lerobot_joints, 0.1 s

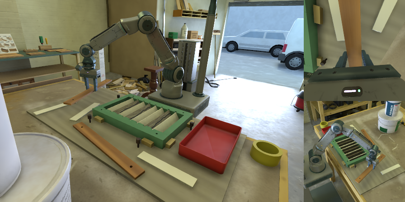R joints 13 33 -32 95 20 58 -72, 485 -317 95, -1 0 -100, 34 -94 0, 44. Torso joints 503. Base. Camera 1096 546 463, -76 -52 -40, -58 81 4
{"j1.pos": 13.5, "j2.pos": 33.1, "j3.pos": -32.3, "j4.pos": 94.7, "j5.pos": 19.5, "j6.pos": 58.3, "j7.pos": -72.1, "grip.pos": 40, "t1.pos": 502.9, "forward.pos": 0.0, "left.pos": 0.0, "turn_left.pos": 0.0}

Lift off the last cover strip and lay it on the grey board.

{"j1.pos": 15.3, "j2.pos": 37.5, "j3.pos": -33.2, "j4.pos": 91.0, "j5.pos": 22.6, "j6.pos": 58.5, "j7.pos": -70.4, "grip.pos": 28, "t1.pos": 503.1, "forward.pos": -0.1, "left.pos": 0.0, "turn_left.pos": 0.0}
